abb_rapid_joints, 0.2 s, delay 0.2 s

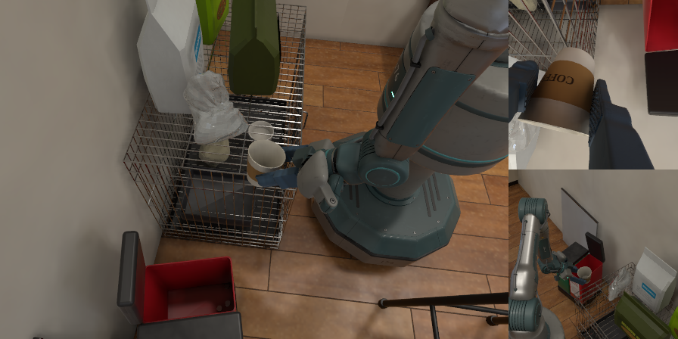R joints -52 57 123 62 -49 10, 459 285 605, 74 -13 -66, 28 95 12, 61. Torso joints 33. Camera 467 626 1190, 2 -53 -85, -99 -11 4
MoveAbsJ [-52.3,57.3,123.2,61.8,-49.0,10.4], vmax, fine, tool0;
g_MoveTo 61.2;
Set_torso [32.7];

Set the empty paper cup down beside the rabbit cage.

MoveAbsJ [-50.7,57.1,131.3,55.5,-46.5,11.2], vmax, fine, tool0;
g_MoveTo 59.6;
